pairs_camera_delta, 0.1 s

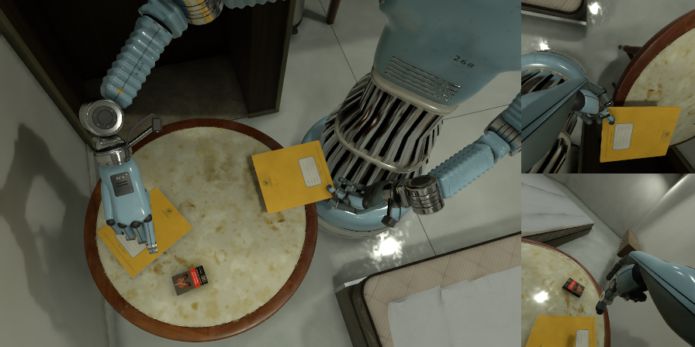R -231 110 815, -7 43 90, 32 87 -39, 37, tips 16 47 128, 16 131 128, 7 69 82, -9 63 71, -20 61 62. L 180 44 1024, -88 -44 17, 4 -41 -91, 0, tips 17 -78 124, 24 -96 127, 7 -94 128, -11 -92 122, -28 -93 106. Camera 1501, 4 -41 -91

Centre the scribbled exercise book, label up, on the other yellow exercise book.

R: position x=+0 y=+0 z=+0 grip=-1 thumb thumb_x=+0 thumb_y=+0 thumb_z=+0 index index_x=+1 index_y=+0 index_z=-1 middle middle_x=+0 middle_y=+0 middle_z=-1 ring ring_x=-1 ring_y=+0 ring_z=+0 little little_x=+1 little_y=+0 little_z=+0 | L: position x=-1 y=+0 z=-1 rotation rx=+0.1 ry=-0.2 rz=+0.1 grip=-1 thumb thumb_x=+1 thumb_y=-10 thumb_z=-3 index index_x=-1 index_y=+8 index_z=-2 middle middle_x=-1 middle_y=+7 middle_z=-3 ring ring_x=+0 ring_y=+0 ring_z=+0 little little_x=+0 little_y=+0 little_z=+0
